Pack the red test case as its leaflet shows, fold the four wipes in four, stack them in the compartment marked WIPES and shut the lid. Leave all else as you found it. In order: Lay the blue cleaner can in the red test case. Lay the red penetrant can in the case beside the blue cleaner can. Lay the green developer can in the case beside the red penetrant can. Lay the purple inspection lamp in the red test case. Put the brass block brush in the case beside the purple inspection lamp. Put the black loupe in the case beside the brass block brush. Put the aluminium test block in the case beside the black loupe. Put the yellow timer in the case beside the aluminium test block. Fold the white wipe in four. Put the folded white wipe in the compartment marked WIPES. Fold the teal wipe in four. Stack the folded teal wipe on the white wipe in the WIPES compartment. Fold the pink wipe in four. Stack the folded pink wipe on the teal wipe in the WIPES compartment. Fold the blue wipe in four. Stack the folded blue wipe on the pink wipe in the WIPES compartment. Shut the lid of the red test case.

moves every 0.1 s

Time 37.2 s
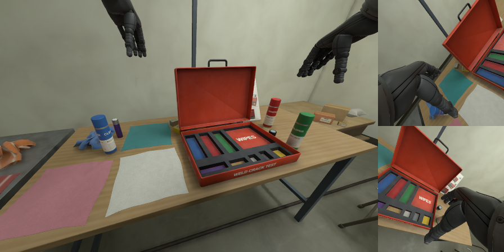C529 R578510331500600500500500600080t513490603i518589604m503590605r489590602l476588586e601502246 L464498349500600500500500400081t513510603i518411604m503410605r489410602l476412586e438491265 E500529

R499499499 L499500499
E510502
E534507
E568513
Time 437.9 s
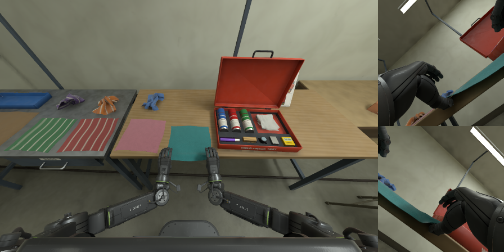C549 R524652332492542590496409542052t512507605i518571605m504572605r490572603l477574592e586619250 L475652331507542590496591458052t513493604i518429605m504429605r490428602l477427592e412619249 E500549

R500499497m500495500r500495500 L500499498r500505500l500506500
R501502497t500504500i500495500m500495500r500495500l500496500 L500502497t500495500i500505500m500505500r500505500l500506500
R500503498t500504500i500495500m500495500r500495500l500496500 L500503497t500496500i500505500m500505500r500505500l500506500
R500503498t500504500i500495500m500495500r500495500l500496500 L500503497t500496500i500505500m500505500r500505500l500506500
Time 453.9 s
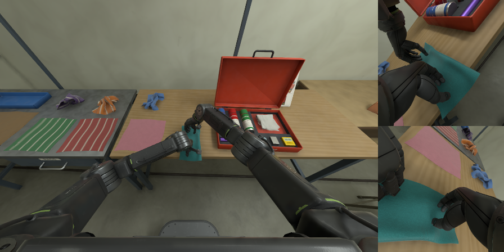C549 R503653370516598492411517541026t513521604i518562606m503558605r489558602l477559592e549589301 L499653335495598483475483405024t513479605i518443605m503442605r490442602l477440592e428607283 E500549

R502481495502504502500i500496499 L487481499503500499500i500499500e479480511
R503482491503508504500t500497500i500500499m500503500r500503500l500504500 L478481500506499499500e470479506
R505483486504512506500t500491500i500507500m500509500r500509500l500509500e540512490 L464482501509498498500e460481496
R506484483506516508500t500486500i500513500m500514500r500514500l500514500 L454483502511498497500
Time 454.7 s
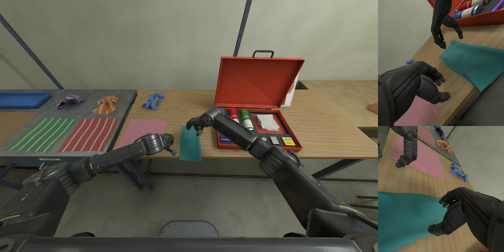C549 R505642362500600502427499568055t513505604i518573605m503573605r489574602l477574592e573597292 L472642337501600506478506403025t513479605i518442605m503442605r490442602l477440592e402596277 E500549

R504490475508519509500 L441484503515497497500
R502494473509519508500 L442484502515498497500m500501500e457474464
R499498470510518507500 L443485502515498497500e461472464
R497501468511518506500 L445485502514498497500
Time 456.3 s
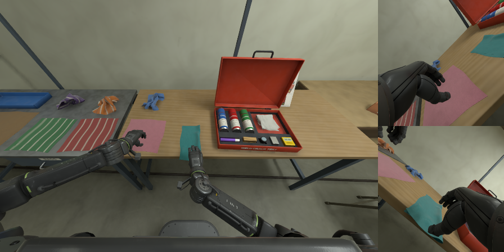C549 R502646324494579561492439579056t513505604i518573605m503573605r489574602l477574592e572626241 L441633341506594534484534408024t513479605i518442605m503443605r490442602l477440592e379581256 E500549

R500516475522500502500
R500517477522500502500
R500519483521499502500
R500520490519499502500
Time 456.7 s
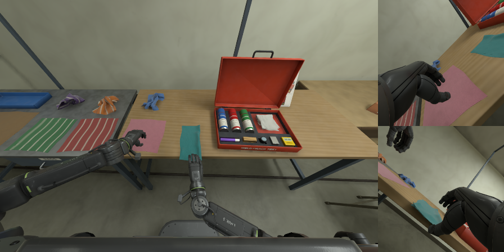C549 R502651318492562578494422562056t513505604i518573605m503573605r489574602l477574592e573626235 L441633341506594534484534408024t513479605i518442605m503443605r490442602l477440592e379581256 E500549

R500521497518499502500
R500521501516500502500
R499519505514500502500
R500516509511500501500
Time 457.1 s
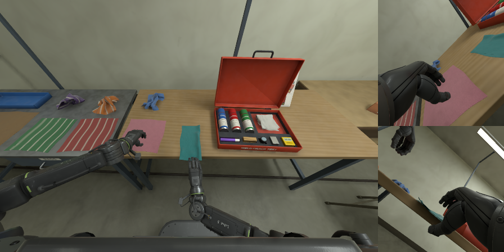C549 R502658319491547588496412547056t513505604i518573605m503573605r489574602l477574592e569627238 L441633341506594534484534408024t513479605i518442605m503443605r490442602l477440592e379581256 E500549

R500511512507499501500
R501506515504500500500
R501502518
R501500518
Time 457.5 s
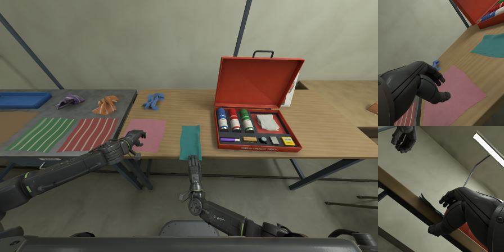C549 R502660325491542590496409542056t513505604i518573605m503573605r489574602l477574592e566627243 L441633341506594534484534408024t513479605i518442605m503443605r490442602l477440592e379581255 E500549

R501499519
R501499518
R501499516
R501499512
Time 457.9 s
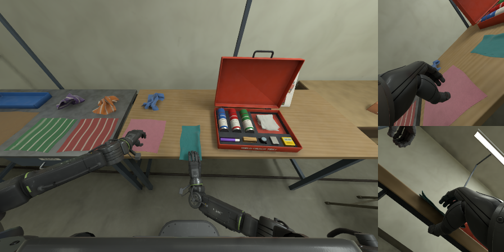C549 R502660330491542590496409542056t513505604i518573605m503573605r489574602l477574592e564627247 L441633341506594534484534408024t513479605i518442605m503443605r490442602l477440592e379581255 E500549

R501500507
hold
hold
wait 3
R500497499
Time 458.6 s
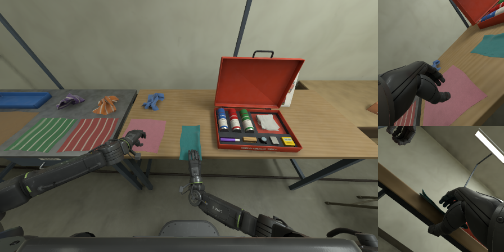C549 R502660332491542590496409542056t513505604i518573605m503573605r489574602l477574592e564627248 L441633341506594534484534408024t513479605i518442605m503443605r490442602l477440592e379581255 E500549

R500495499
R501493499
R501492499
R501491499
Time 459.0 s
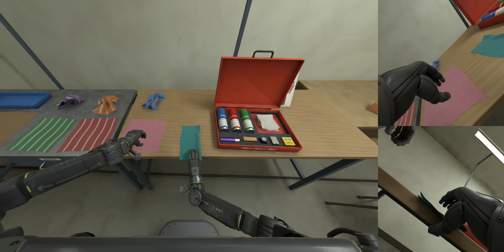C549 R502658332491542590495409542056t513505604i518573605m503573605r489574602l477574592e565627248 L441633341506594534484534408024t513479605i518442605m503443605r490442602l477440592e379581255 E500549

R500490499
R500490499
R500490499
R501491499
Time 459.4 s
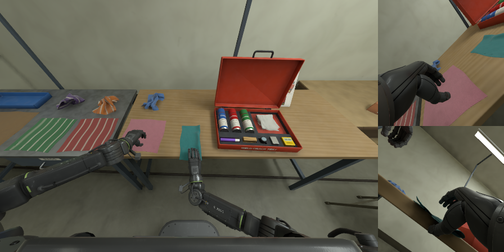C549 R501656332491542590495409542056t513505604i518573605m503573605r489574602l477574592e566627247 L441633341506594534484534408024t513479605i518442605m503443605r490442602l477440592e379581255 E500549

R501491499
R501491499
R501491498
R501492498
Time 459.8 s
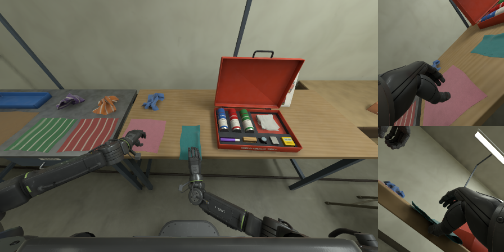C549 R501652332491542590495409542056t513505604i518573605m503573605r489574602l477574592e567627246 L441633341506594534484534408024t513479605i518442605m503443605r490442602l477440592e379581255 E500549

R501494498t500503500i500497500m500497500r500498500l500499500
Rt500505500i500495500m500495500r500495500l500497500
R501500498t500505500i500495500m500495500l499497500
R501502498t500505500i500495500m500495500r500495500l499500499
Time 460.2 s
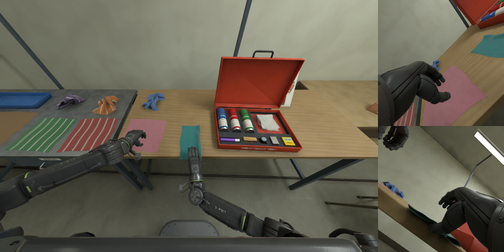C549 R501651331491542590495409542048t513509604i518569605m503569605r489570602l478569593e567627246 L441633341506594534484534408024t513479605i518442605m503443605r490442602l477440592e379581255 E500549

R501503497t500505500i500495500m500495500r500495500l499502498
R501503497t500504500i500495500m500495500r500495500
R501503497t500504500i500495500m500495500r500495500l500507498
R501503498t500504500i500495500m500495500r500495500l500506499
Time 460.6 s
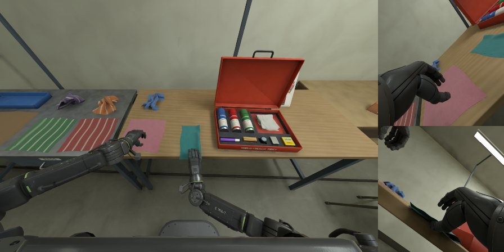C549 R502652331491542590495409542038t513513604i518564605m503564605r489565602l477570592e567627246 L441633341506594534484534408024t513479605i518442605m503443605r490442602l477440592e379581255 E500549

R501503498t500504500i500495500m500495500r500494500
R501503498t500504500i500495500m500495500r500494500
R501503497t500504500i500495500m500495500r500494500
R501503497t500504500i500495500m500495500r500494500
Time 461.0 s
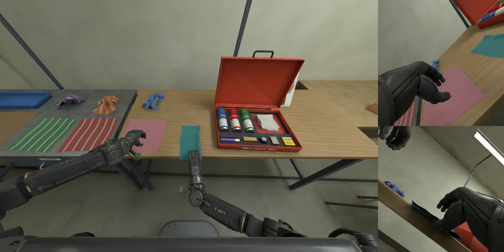C549 R502653330491542590496409542026t513518605i518557605m503557605r489557602l477575591e567627246 L441633341506594534484534408024t513479605i518442605m503443605r490442602l477440592e379581255 E500549

R501503497t500504500i500495500m500495500r500494500
R501503498t500504500i500495500m500495500r500494500
R501504498t500504500i500495500m500495500r500494500
R501503498t500504500i500494500m500494500r500494500
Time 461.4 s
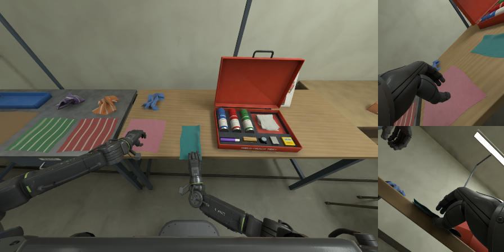C549 R502655330491542590495409542015t513523605i518551606m503550606r489550603l477575591e567627246 L441633341506594534484534408024t513479605i518442605m503443605r490442602l477440592e379581255 E500549

R501503497t500504500i500494500m500494500r500494500
R501503497t500504500i500494500m500494500r500494499
R501504497t499505500i500494500m500494500r500494499
R501504497t499505500i500494499m500494500r500494500
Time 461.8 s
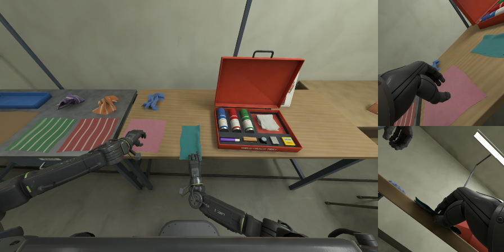C549 R502656329491542590496409542003t513528605i518544606m503543606r489542602l477575591e566627245 L441633341506594534484534408024t513479605i518442605m503443605r490442602l477440592e379581255 E500549

Rt500505500i500494498m500495499
R501502498t500506500
Rt500508499
Rt501508498m501495498l500499500
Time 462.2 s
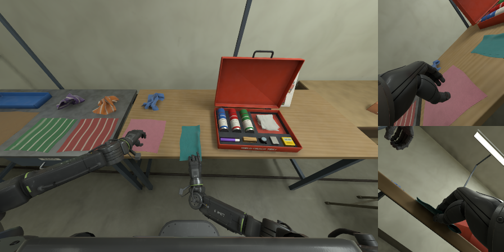C549 R502657329491542590495409542000t512529606i518541605m503542607r489539603l477575591e566627245 L441633341506594534484534408024t513479605i518442605m503443605r490442602l477440592e379581256 E500549

Rt501513496i499494498m501493497
Rt501515495i499493497l500498500
hold
Rl500498500
hold
Rl500498500
hold
R501499500l500498500
R501497500
R501494500l500498500
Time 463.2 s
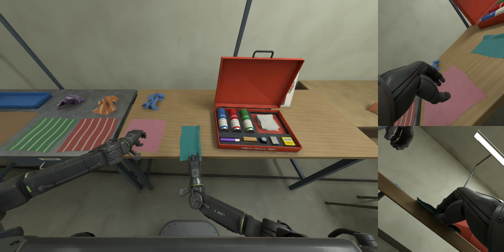C549 R502657329491542590495409542000t512529606i519540605m502542607r489539603l477570591e566627245 L441633341506594534484534408024t513479605i518442605m503443605r490442602l477440592e379581256 E500549

R501490500499499500500
R501487502496500500500l500498500
R501483505493500500500
R501480508489500499500l500498500
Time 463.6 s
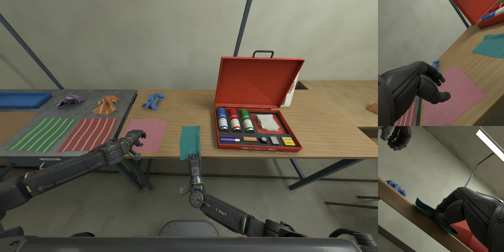C549 R502653330491546588495411545000t512531605i519540605m503540606r489538603l477567591e568627244 L441633341506594534484534408024t513479605i518442605m503443605r490442602l477440592e379581255 E500549

R501477510486500499500
R501476512484500499500l500498500
R501475513484500499500
R501475515483500498500
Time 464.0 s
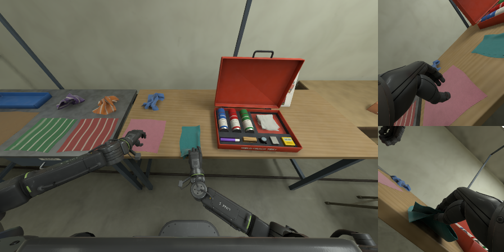C549 R502646333492560579494420560000t512531605i519541605m503540606r489538603l477565591e569627243 L440633341506594534484534408024t513479605i518442605m503443605r490442602l477440592e379581255 E500549

R501477517483500498500l500498500
R501479519483500498500
R501482521483500499500
R501483522483500499500l500499500
